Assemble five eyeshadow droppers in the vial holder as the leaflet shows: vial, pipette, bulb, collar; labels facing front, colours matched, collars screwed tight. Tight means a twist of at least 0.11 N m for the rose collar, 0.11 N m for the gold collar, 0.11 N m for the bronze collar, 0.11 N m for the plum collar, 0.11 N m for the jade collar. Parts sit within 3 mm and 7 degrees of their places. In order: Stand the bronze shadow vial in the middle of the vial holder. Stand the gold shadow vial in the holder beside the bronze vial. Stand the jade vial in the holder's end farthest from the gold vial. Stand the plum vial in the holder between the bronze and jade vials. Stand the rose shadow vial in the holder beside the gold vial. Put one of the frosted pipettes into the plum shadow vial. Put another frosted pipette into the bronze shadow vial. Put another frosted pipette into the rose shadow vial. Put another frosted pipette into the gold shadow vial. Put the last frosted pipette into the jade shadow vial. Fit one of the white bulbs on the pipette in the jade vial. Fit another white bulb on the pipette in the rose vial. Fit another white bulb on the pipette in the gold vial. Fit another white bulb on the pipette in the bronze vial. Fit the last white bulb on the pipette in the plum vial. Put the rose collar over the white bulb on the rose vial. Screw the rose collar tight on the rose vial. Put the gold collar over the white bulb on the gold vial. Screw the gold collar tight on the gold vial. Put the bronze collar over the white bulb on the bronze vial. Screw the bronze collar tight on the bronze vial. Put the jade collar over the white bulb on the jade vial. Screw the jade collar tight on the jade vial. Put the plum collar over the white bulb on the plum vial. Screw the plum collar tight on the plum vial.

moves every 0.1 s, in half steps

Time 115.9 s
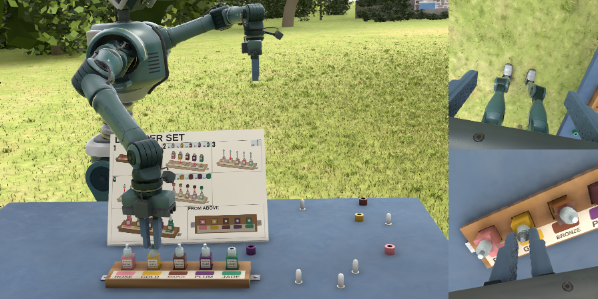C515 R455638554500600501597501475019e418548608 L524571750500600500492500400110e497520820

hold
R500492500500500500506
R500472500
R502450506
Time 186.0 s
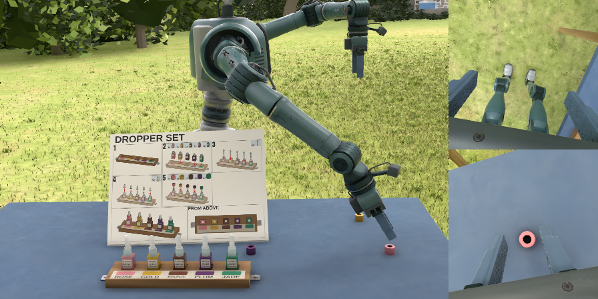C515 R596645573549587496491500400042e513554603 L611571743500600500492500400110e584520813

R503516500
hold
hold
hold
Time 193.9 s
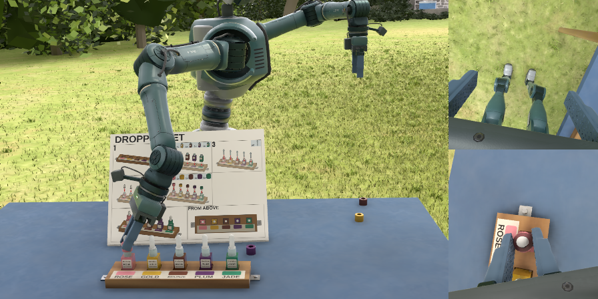C515 R439637554452586486473500596023e455541618 L611571743500600500492500400110e584520813

hold
hold
R499502498500500500500
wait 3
R500500500
hold
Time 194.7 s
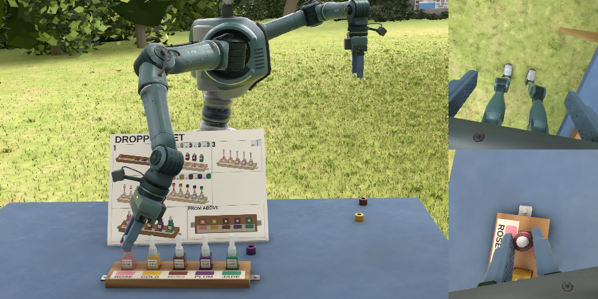C515 R439637554451586486473500596023e455541618 L611571743500600500492500400110e584520813

hold
hold
R500500500500500500513
hold
hold
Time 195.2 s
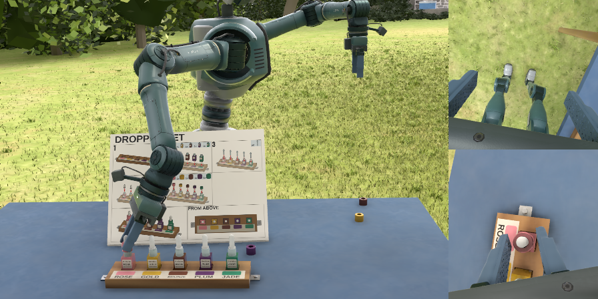C515 R439637554451586486473500596036e455541618 L611571743500600500492500400110e584520813

hold
hold
R500502500503500487500
R501502502508500469500
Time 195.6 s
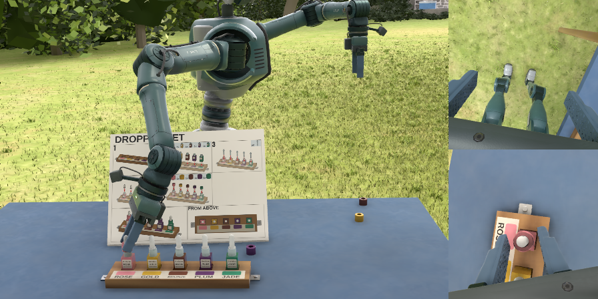C515 R439638554457589488473500596036e455541619 L611571743500600500492500400110e584520813

R501502502512500456500
R503504503513500453500
R504506502514500454500
R504508502514500454500
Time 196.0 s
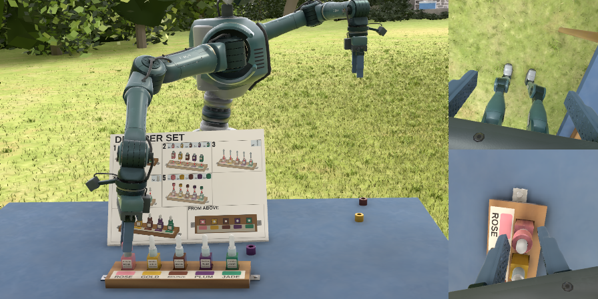C515 R440638555484599496473500596036e449548623 L611571743500600500492500400110e584520813

R504506502510498465500
R503504503504498483500
hold
hold
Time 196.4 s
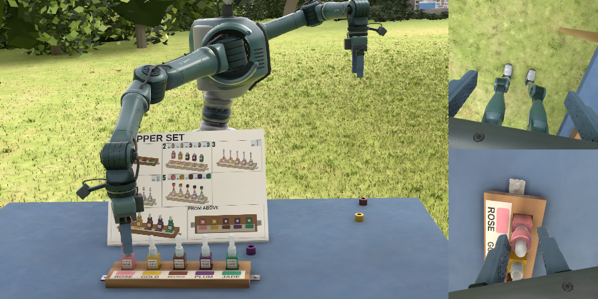C515 R441639555500600500472500596036e450554623 L611571743500600500492500400110e584520813

R499500498500494500500
R499500498500456500500
R502500499500414500500
R502500499500392500500
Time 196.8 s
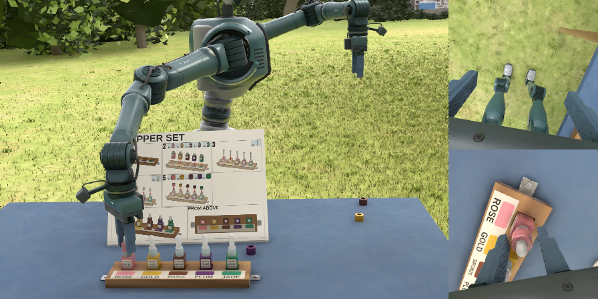C515 R441639555500600501437500577036e451555623 L611571743500600500492500400110e584520813

R500500500500388500500
R500500500498388501500e495510507
R500502500497388500500
R500502500499388498500
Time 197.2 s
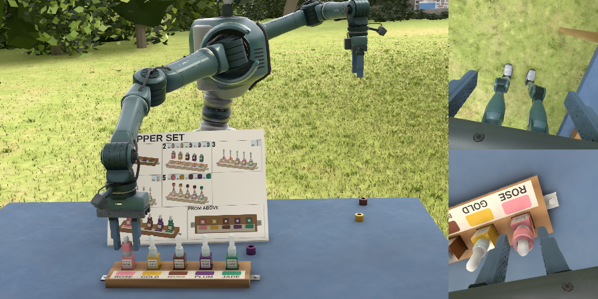C515 R441639555500600500400500508036e450556624 L611571743500600500492500400110e584520813

R498500501500386500500
R500500500500386500500
R500500500500388500500
R502500499500388500500
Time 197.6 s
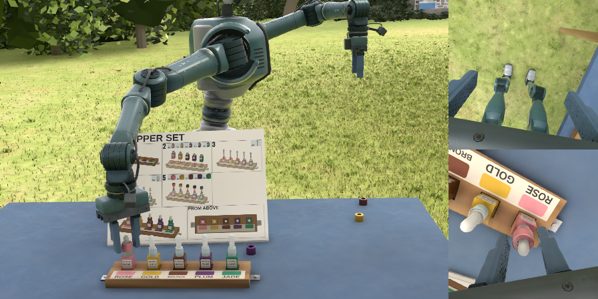C515 R441639555500600501420500440036e450557624 L611571743500600500492500400110e584520813

R502500499500388500500
R500500500500388500500
R500500500499388498500
R500500500499388498500
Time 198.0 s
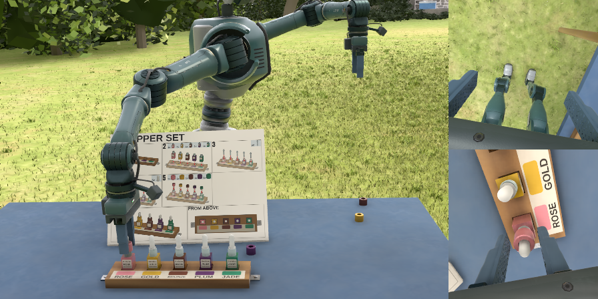C515 R441639555500600500498500400036e451557624 L611571743500600500492500400110e584520813

R500502500500388500500e500510503
R500502500500388500500
R500500500500388500500
R500498500500388500500
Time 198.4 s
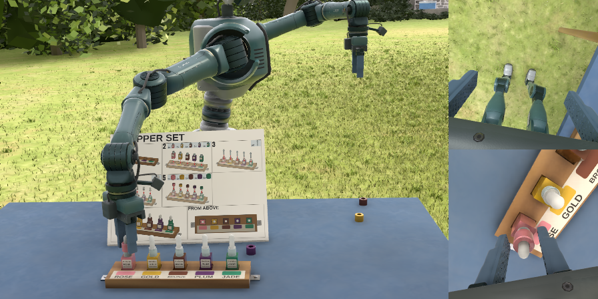C515 R441639555500600501571501429036e450558624 L611571743500600500492500400110e584520813

R500500500500396500478
R500500500500432500500
hold
R500500500500496500500
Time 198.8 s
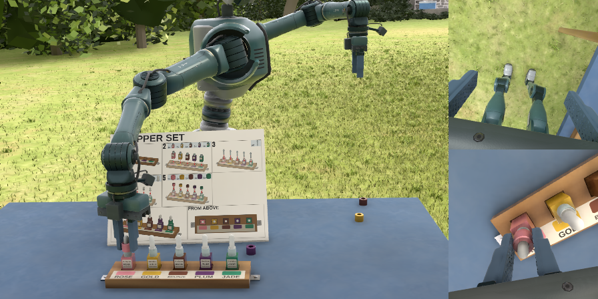C515 R441639555500600501593501463024e450558624 L611571743500600500492500400110e584520813

hold
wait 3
R500500500500548500500
R500500500500596500500
R500502500500620500500
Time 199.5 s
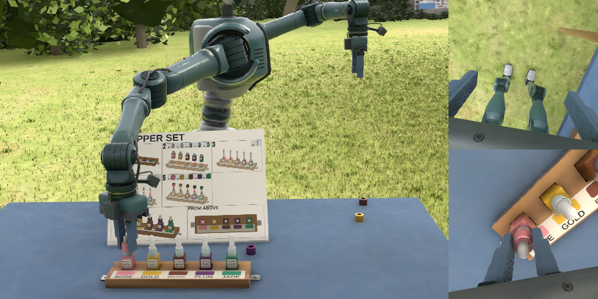C515 R441639555500600501576501435023e450558624 L611571743500600500492500400110e584520813

R500502500500622500500e500504500
R500500500500622500500
R500500500501622502500
R500500500501622502500
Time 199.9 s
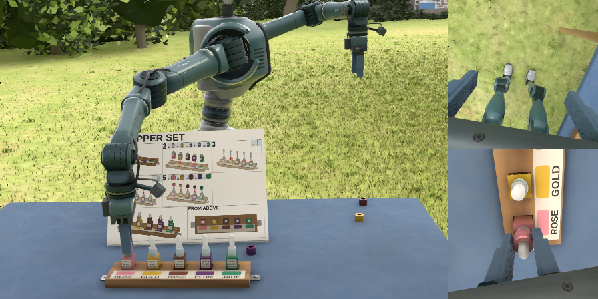C515 R441639554500600500498500400023e451558624 L611571743500600500492500400110e584520813

R500500500500620500500
R498500501500620500500
R498500501502622499500e502502499
R501500502503622500500
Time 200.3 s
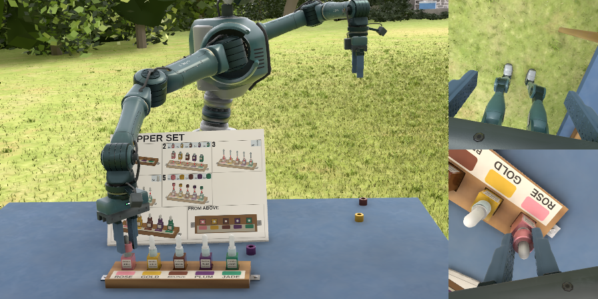C515 R441639554500600500422500438023e451557624 L611571743500600500492500400110e584520813

R501500502503622500500
R501500502501620502500
R501500502500620500500
R501500502500622500500e497502500
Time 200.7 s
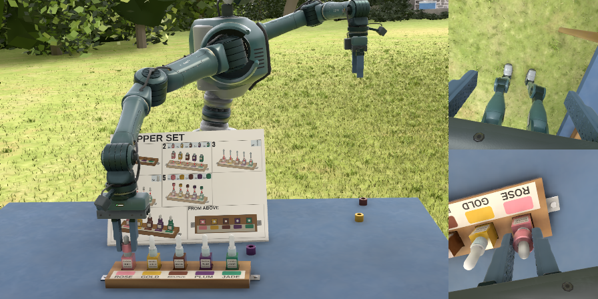C515 R441639554500600500402500519023e451556623 L611571743500600500492500400110e584520813

R501500502502622499500
R501500502502622499500
R502500499502622499500
R502500499502622499500
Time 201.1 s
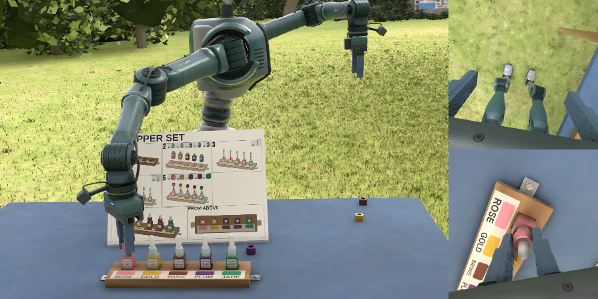C515 R441640555500600500453500588023e451556623 L611571743500600500492500400110e584520813

R503500500501622502500
R503500500500622500500
R502500499500622500500
R502500499500622500500e502502499
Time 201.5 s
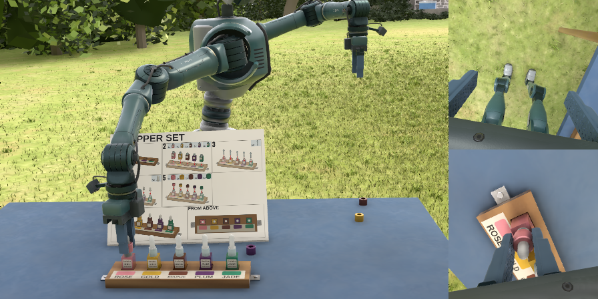C515 R441640555500600501538500593023e452554622 L611571743500600500492500400110e584520813

R502500499500620500500
R501500502499620498500
R500500500499614498510
R500500500502574499508
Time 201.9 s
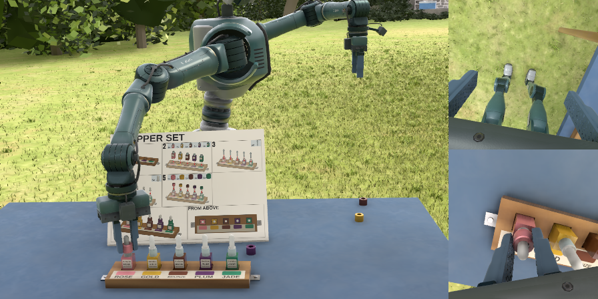C515 R441640555500600500595500533027e452553622 L611571743500600500492500400110e584520813

R500500500
hold
R500500500500500500500
hold
R500500500
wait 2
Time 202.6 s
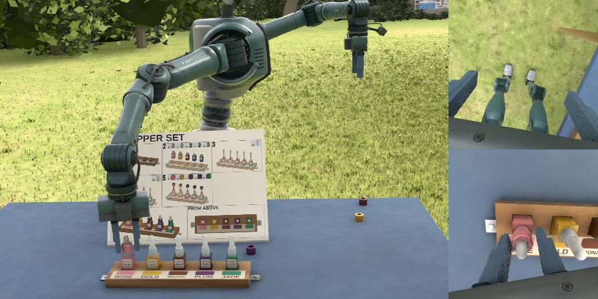C515 R441640554500600501598500520031e452553621 L611571743500600500492500400110e584520813

R498500501500452500500
R498500501500402500500
R500500500499380498500
R502500499499378498500
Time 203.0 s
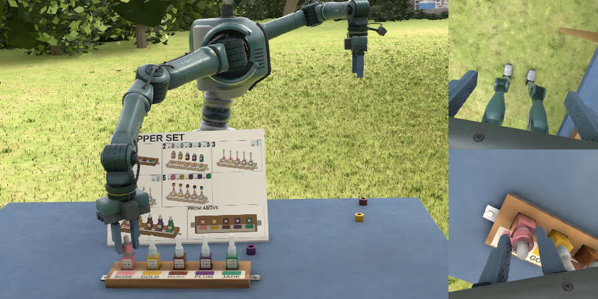C515 R441640555500600501573499568031e452554622 L611571743500600500492500400110e584520813

R500502500500378500500
R500502500498378501500
R500500500499378498500e497510505
R499500498499378498500
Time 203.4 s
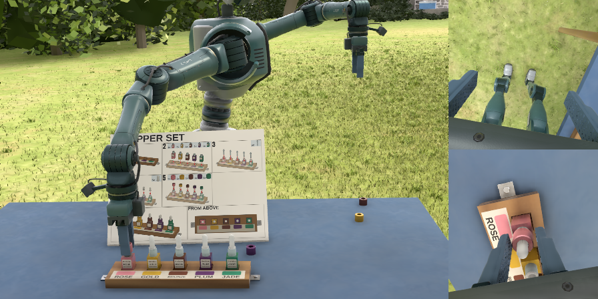C515 R441640555500600501494499600031e451555623 L611571743500600500492500400110e584520813

R497500500500378500500
R500500500498380501500
R500500500500378500500
R500500500499378498500
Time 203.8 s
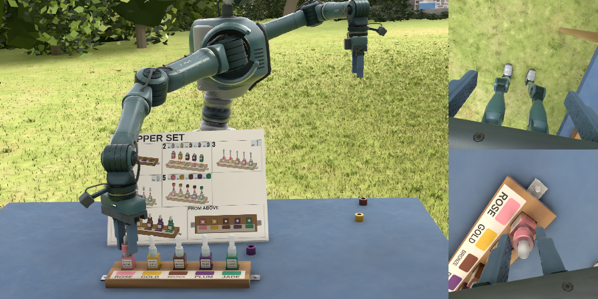C515 R441640555500600501419499559031e451556623 L611571743500600500492500400110e584520813

R500500500499378498500
R498500501500380500500
R500500500500380500500e500510506
R502502499499378498500
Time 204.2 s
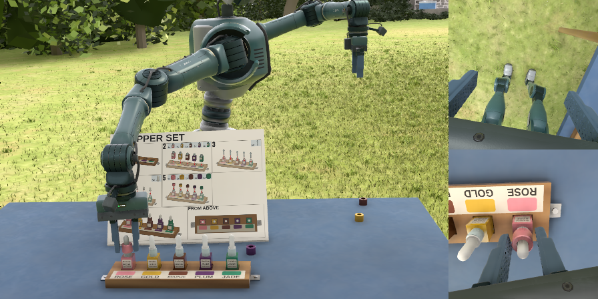C515 R441640555500600501403500476031e451557623 L611571743500600500492500400110e584520813

R500502500499378498500
R499500498498378501500
R500500500500378500500
R500500500500378500500
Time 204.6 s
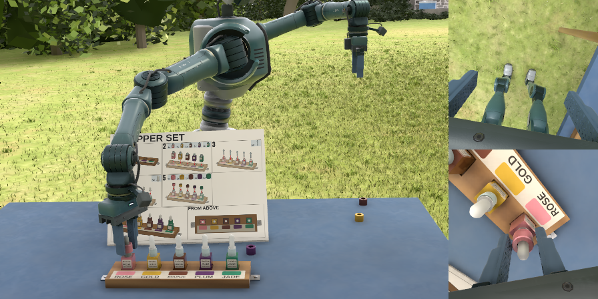C515 R441640554500600501456500410031e451558624 L611571743500600500492500400110e584520813

R500500500499378498500
R500500500499378498500
R500500500500378500500
R500500500500378500500
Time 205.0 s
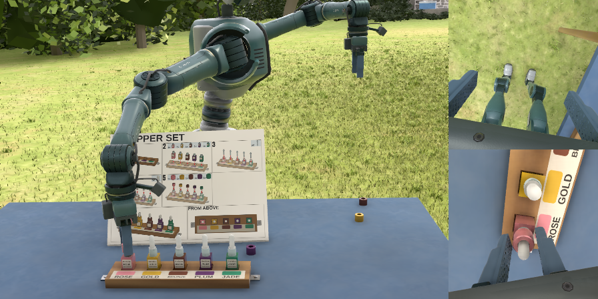C515 R441640554500600500542500409031e451558624 L611571743500600500492500400110e584520813

R500500500500380500500
R500500500500388500483
R500500500500428500500e500508503
R500500500500470500500
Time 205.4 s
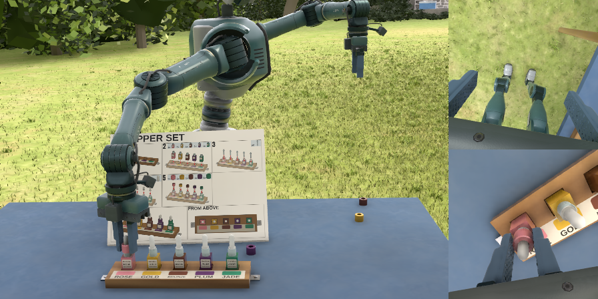C515 R441640554500600500592500461024e451559624 L611571743500600500492500400110e584520813

hold
hold
hold
R500502500500550500500
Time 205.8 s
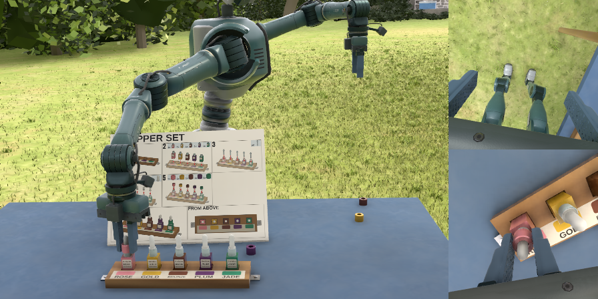C515 R441640554500600500592500460023e451559624 L611571743500600500492500400110e584520813

R500502500500598500500
R500502500500620500500
R500502500500620500500
R500502500500622500500
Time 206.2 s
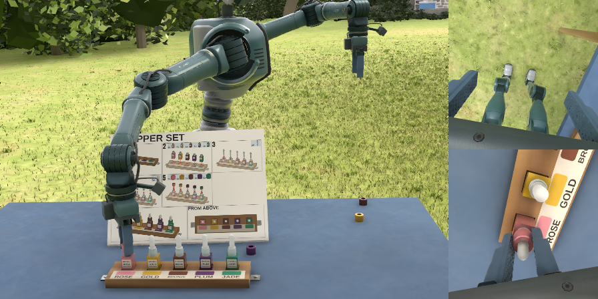C515 R441640554500600500541500409023e451558624 L611571743500600500492500400110e584520813

R500502500500622500500
R500502500500622500500e500504500
R500502500500622500500
R500502500500622500500
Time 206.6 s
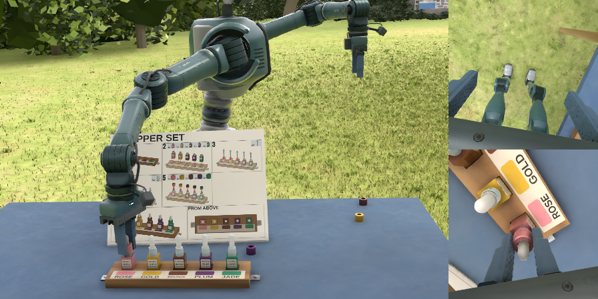C515 R441640555500600500446500416023e451558624 L611571743500600500492500400110e584520813

R499502498500622500500
R499502498500622500500
R499502498500620500500
R500502500500620500500
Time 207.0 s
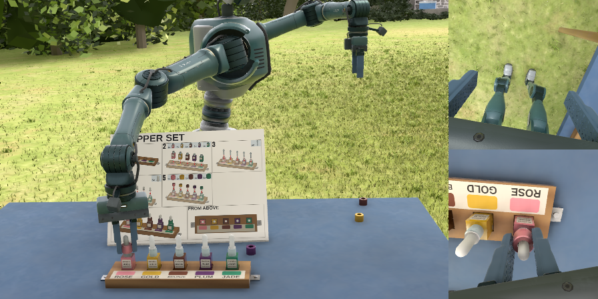C515 R441640555500600500401500487023e451557623 L611571743500600500492500400110e584520813

R500502500501622502500e500502500
R500502500501622502500
R499502498500622500500
R499502498500622500500
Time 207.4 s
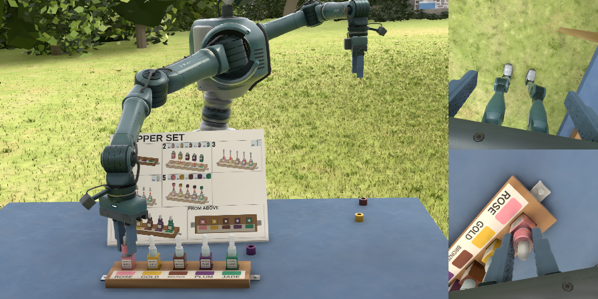C515 R441640554500600500420500560023e451557623 L611571743500600500492500400110e584520813

R499502498500622500500
R500502500500620500500
R500502500500620500500
R500502500500622500500
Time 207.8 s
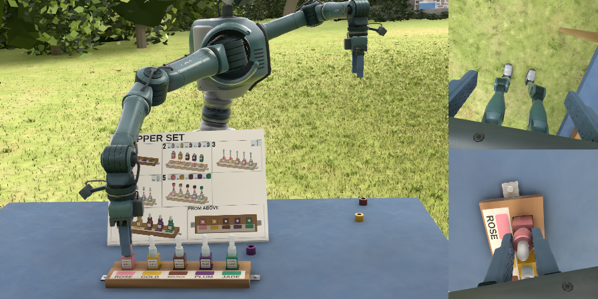C515 R441641555500600500505500600023e451556623 L611571743500600500492500400110e584520813

R499500498502622499500e505502496
R499500498502622499500
R500502500500622500500
R502502499501622502500
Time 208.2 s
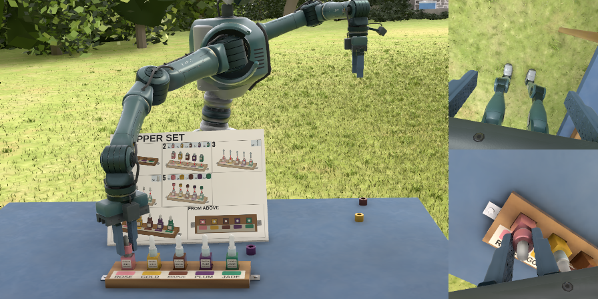C515 R440641555500600500573500568023e452555622 L611571743500600500492500400110e584520813

R502500499500614500510
R500500500500574500508
R498500501
hold
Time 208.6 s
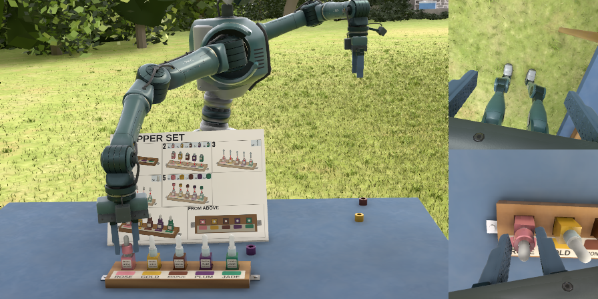C515 R440641555500600500598500520031e452554621 L611571743500600500492500400110e584520813

hold
hold
R500500500500452500500
R500500500500404500500e497512505
R500502500500380500500
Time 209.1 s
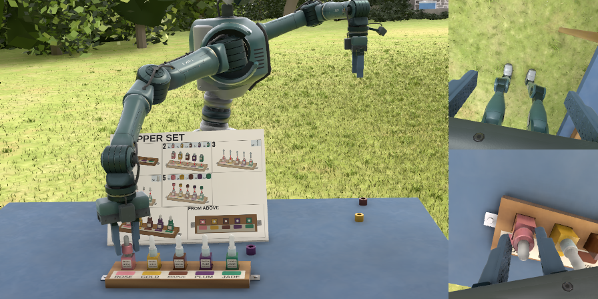C515 R441641554500600500591500542031e452555622 L611571743500600500492500400110e584520813

R500502500500378500500
R500500500500378500500
R500500500500378500500
R500500500499378498500
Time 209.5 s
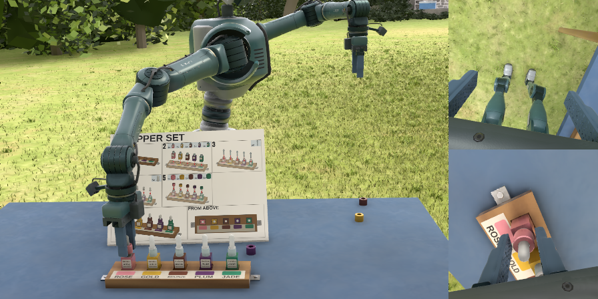C515 R441641554500600501516499599031e452556622 L611571743500600500492500400110e584520813

R500500500499378498500
R498500501498378501500
R498500501498378501500
R498500501500380500500
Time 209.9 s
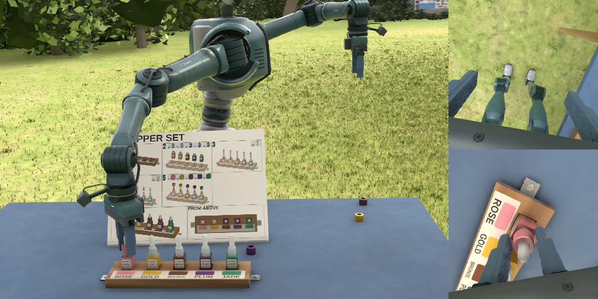C515 R441641555500600500434500575031e451556623 L611571743500600500492500400110e584520813

R500500500500380500500
R502500499500378500500e500510503
R500500500499378498500
R500500500499378498500
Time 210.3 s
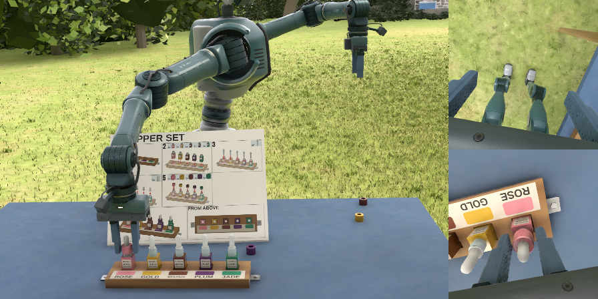C515 R441641554500600500400500498031e451558623 L611571743500600500492500400110e584520813

R500500500500378500500
R500500500500378500500
R500500500500378500500
R500500500499378498500
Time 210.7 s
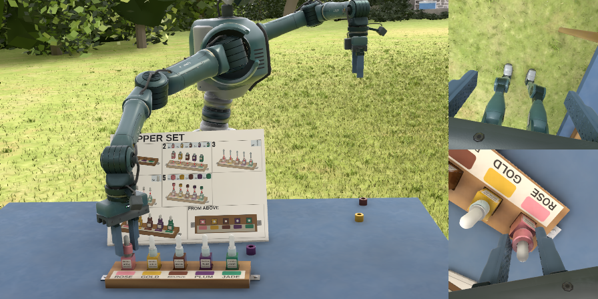C515 R441641554500600501438501421031e451558623 L611571743500600500492500400110e584520813

R500500500499380498500
R500500500498380501500
R500500500498378501500
R500500500500378500500
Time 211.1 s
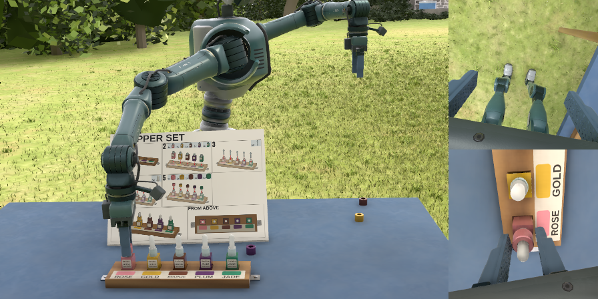C515 R441641554500600500521500402031e451558624 L611571743500600500492500400110e584520813

R500500500500380500500e500510503
R502500499500378500500
R500502500500386500483
R498500501500426500500
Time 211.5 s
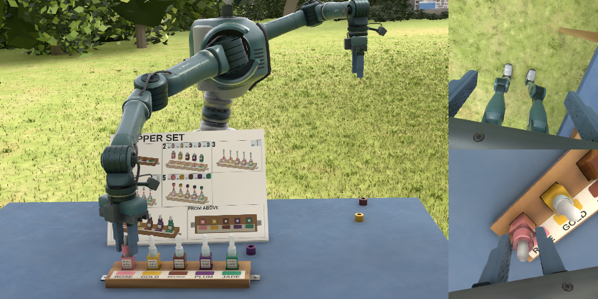C515 R441641554500600500587500451029e451560624 L611571743500600500492500400110e584520813

R500500500
R500500500500496500500
hold
hold
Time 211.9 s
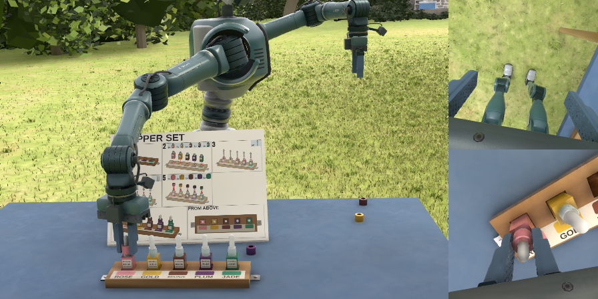C515 R441641554500600500593500463023e451560624 L611571743500600500492500400110e584520813

R500500500500550500500
R500500500500598500500
R500500500500620500500
R500500500500620500500
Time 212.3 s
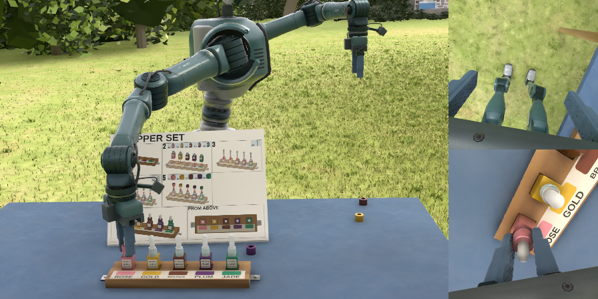C515 R441641554500600500550500413023e451559624 L611571743500600500492500400110e584520813

R500500500500620500500
R500500500500622500500e500504500
R500500500500622500500
R500500500500622500500
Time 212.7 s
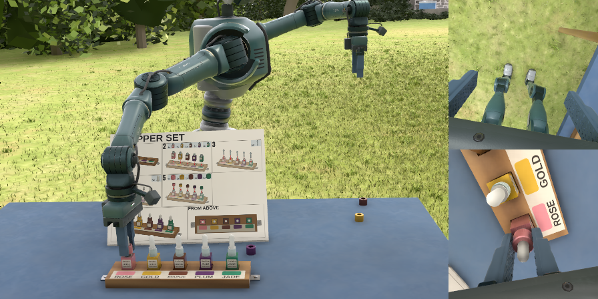C515 R441641555500600500466500406023e451559624 L611571743500600500492500400110e584520813

R499500498500622500500
R499500498500622500500
R500500500500620500500
R500500500500620500500
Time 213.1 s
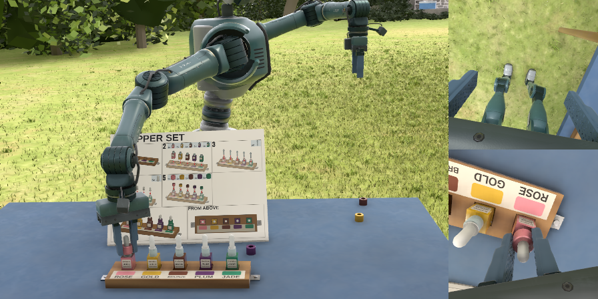C515 R441641555500600500406500466023e451558623 L611571743500600500492500400110e584520813

R499500498500622500500
R499500498500622500500e500502500
R499500498500622500500
R500500500500622500500
